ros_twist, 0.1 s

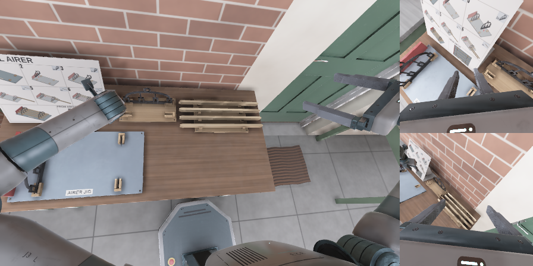R 508 -223 1390, 71 33 -63, 53 -83 16, 128. L 648 449 1043, 35 36 -86, 70 -71 -1, 46. Base. Camera 279 232 1755, 34 -22 -92, -14 -97 18

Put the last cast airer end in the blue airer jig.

right_twist: {linear: {x: 0.000, y: 0.000, z: 0.000}, angular: {x: 0.00, y: 0.00, z: 0.00}}
right_gripper: {position: 0.128}
left_twist: {linear: {x: 0.115, y: -0.195, z: 0.003}, angular: {x: 0.05, y: 0.05, z: 0.65}}
left_gripper: {position: 0.046}
cmd_vel: {linear: {x: 0.000, y: 0.000}, angular: {z: 0.00}}
